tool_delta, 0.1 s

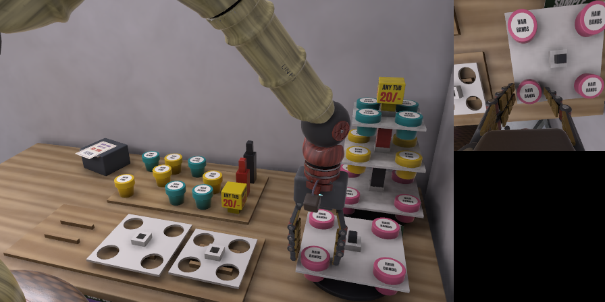R 159 529 622, 0 100 0, 94 0 -35, 68. Base. Camera 618, -2 43 90, 100 4 0

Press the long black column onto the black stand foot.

R504497477500500500500 B500500500
